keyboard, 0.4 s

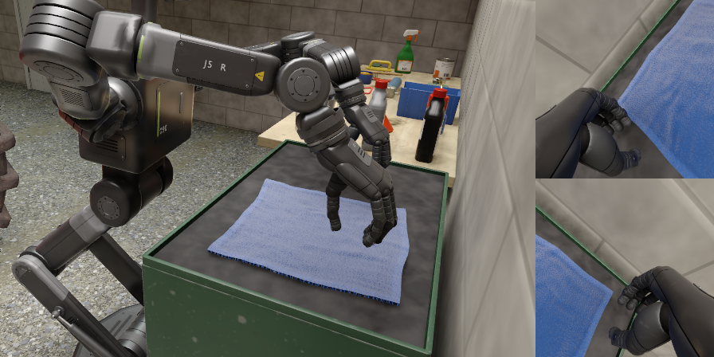R 150 322 548, -3 100 1, 95 3 -30, 33, tips 15 22 125, 21 70 126, 4 70 125, -12 70 122, -28 73 109. L 222 360 856, -6 100 7, -78 -9 62, 33, tips 15 -22 125, 21 -70 126, 4 -70 125, -12 -70 122, -28 -73 109. Camera 438, 3 42 91, 100 -7 0

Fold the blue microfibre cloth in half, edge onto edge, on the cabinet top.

R> d59 f46 s5 x3 thumb 0 3 0 index 0 -1 0 middle 0 -1 0 L> d69 f13 s39 k1 q9 l1 x3 thumb 0 -2 0 index 0 1 0 middle 0 1 0
